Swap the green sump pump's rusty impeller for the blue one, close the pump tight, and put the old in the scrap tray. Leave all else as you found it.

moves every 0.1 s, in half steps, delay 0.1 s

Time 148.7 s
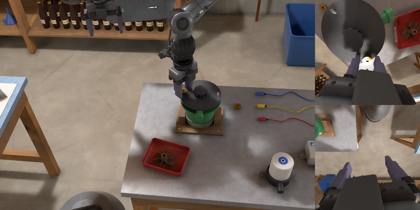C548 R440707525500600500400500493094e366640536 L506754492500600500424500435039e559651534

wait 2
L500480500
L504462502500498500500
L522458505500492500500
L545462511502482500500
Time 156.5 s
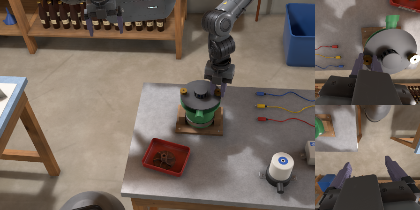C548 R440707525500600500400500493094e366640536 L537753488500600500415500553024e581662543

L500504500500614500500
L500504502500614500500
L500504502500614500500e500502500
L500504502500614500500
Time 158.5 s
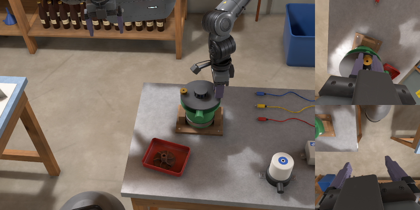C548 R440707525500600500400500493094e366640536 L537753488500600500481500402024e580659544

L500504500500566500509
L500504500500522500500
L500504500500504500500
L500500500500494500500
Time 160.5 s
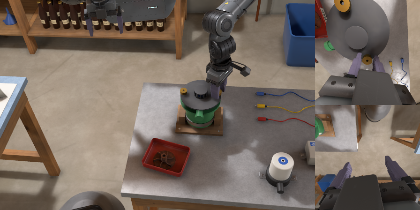C548 R440707525500600500400500493094e366640536 L537753488500600500543500590033e583665543

L500502500500388500500e496494500
L500500500500388500500
L500500500500386500500e502506498
L500500500500386500500e498496500
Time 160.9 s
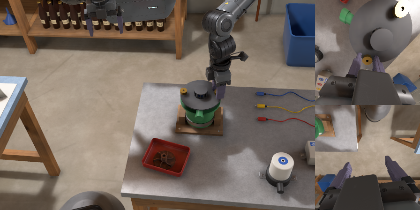C548 R440707525500600500400500493094e366640536 L537753488500600500459500591033e583665543

L500500500500388500500e496492500
L500500500500388500500
L500500500500388500500e504510498
L500500500500396500466
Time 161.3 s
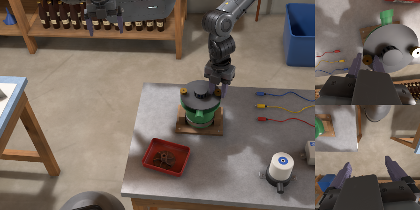C548 R440707525500600500400500493094e366640536 L537753488500600500404500528033e583666543

L500500500500436500500
L500500500500478500500
hold
hold
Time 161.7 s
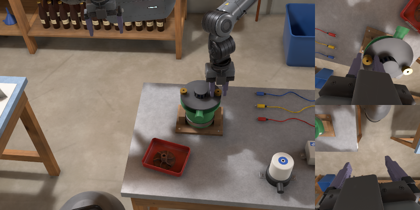C548 R440707525500600500400500493094e366640536 L537753488500600500400500499025e583667542

hold
hold
hold
L500500500500548500500e496490502
L500500500500596500500
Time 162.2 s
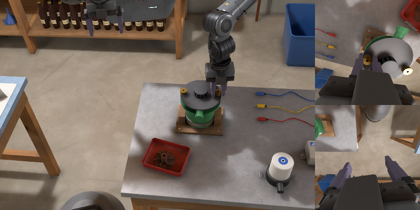C548 R440707525500600500400500493094e366640536 L537753488500600500401500514024e583666543

L500500500500610500500
L500500500500612500500e494484502
L500500500500614500500
L500500500500614500500e492484502
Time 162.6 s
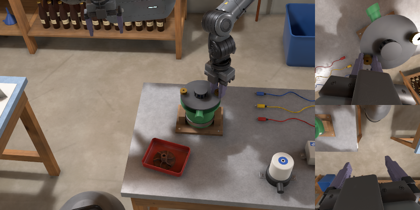C548 R440707525500600500400500493094e366640536 L537753488500600500447500585024e582663543

L500500500502612500500
L500500500502612500500e490484503
L502500500500612500500
L500500500500612500500
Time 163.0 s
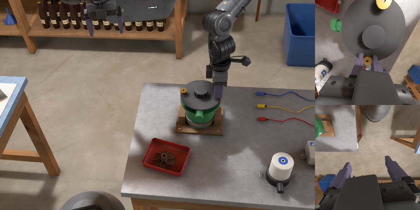C548 R440707525500600500400500493094e366640536 L537753488500600500530500595024e580660544

L500500500500612500500e500500498
L500500500500612500500
L500500500500612500500
L500500500500612500500e502504500
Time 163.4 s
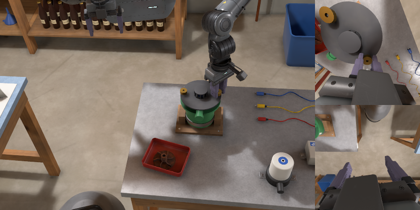C548 R440707525500600500400500493094e366640536 L537753488500600500596500529024e580659544

L500500500500614500500
L500500500500614500500
L500500500500612500500e500502500
L500500500500612500500
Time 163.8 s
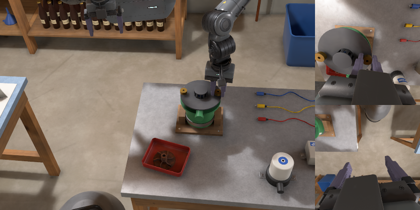C548 R440707525500600500400500493094e366640536 L537754488500600500589500455024e580659544

L500500500500612500500
L500500500500614500500e502502498
L500500500500614500500
L500500500500612500500e502502500
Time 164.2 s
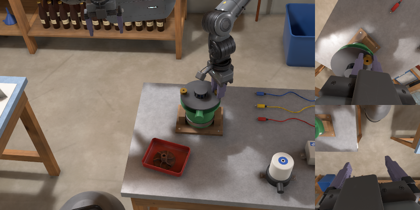C548 R440707525500600500400500493094e366640536 L537754488500600500523500403024e580659544

L500500500500612500500
L500500500500604500510
L500500500500566500500
hold
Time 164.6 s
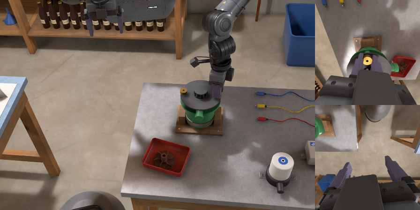C548 R440707525500600500400500493094e366640536 L537754488500600500454500411028e579658544

hold
L500500500500492500500
L500500500500452500500
L500500500500408500500
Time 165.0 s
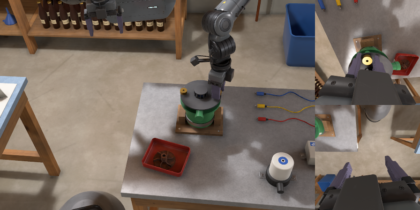C548 R440707525500600500400500493094e366640536 L537754488500600500468500405034e580659544

L502500500500390500500
L502500500500388500500
L500500500500388500500
L498500500500388500500e504512498
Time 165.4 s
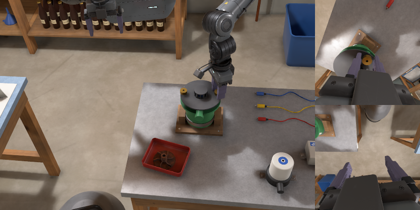C548 R440707525500600500400500493094e366640536 L537754488500600500550500413034e582664543

L500500500500388500500
L500500500500388500500
L500500500500386500500e498498498
L500500500500388500500e494488500
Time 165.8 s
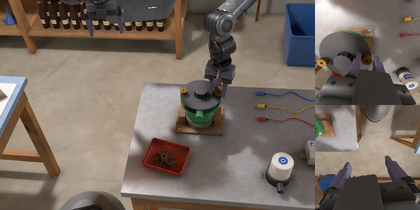C548 R440707525500600500400500493094e366640536 L537754488500600500599500483034e583665543

L500500500500388500500
L498502500500388500500e502506498
L500500500500388500500e496492500
L500500500500388500500
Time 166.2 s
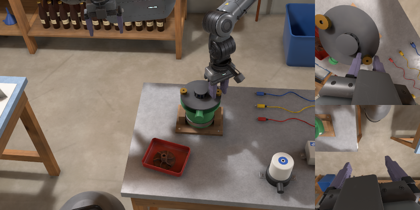C548 R440707525500600500400500493094e366640536 L537754488500600500577500563034e583665543

L500500500500386500500e502508498
L500500500500386500500e496494500
L500500500500388500500e496492500
L500500500500388500500
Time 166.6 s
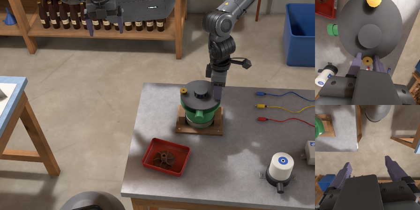C548 R440707525500600500400500493094e366640536 L537754488500600500501500600034e582665543

L500500500500388500500e502504500
L500500500500388500500e496492502
L500500500500388500500
L500500500500388500500e504508498
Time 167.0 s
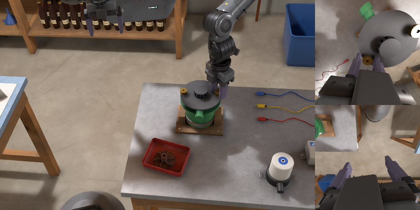C548 R440707525500600500400500493094e366640536 L537754488500600500425501566034e582665543

L500500500500386502500e500496502
L500500500500394502466e498490504
L500500502500436500500
L500500500500480500500
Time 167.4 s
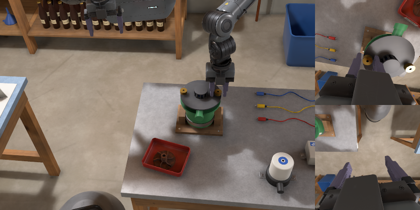C548 R440707525500600500400500493094e366640536 L537754488500600500400500500033e582665543

L500500500
hold
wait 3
L500500500500548500500
L500500500500596500500
